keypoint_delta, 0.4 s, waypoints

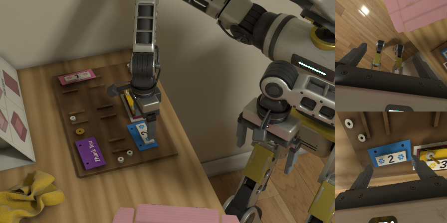R -51 1100 1128, 0 100 0, -39 0 92, 92. L 221 891 822, 0 100 0, -77 0 63, 110. Base. Camera 1159, 1 68 73, 100 -1 0

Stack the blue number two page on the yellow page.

R500531500500500500500501500 L500500500 B500500500
